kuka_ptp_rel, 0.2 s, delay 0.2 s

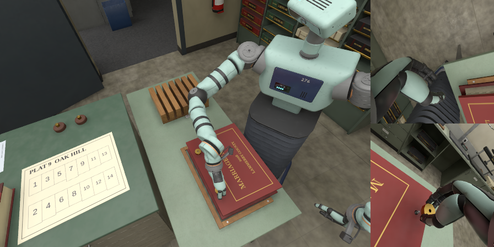R joints 69 36 -53 79 85 -70 26, 598 -55 940, 0 0 -100, 71 71 0, 21, tips 12 21 104, 19 54 105, 3 56 106. L joints 90 72 -87 86 153 -104 151, 486 262 1008, -20 -76 -61, 18 -64 74, 30, tips 12 -18 104, 17 -60 105, 3 -60 105. Torso joints 262. Base. Camera 860 62 1736, -45 -43 -78, -60 80 -9

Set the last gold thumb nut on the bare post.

R: PTP_REL {A1 -0.57, A2 -0.53, A3 -0.30, A4 -0.09, A5 -1.03, A6 0.66, A7 0.10}
R: GRIP(6.4)
R: SET_thumb({thumb_x 0.5, thumb_y 0.9, thumb_z -0.9})
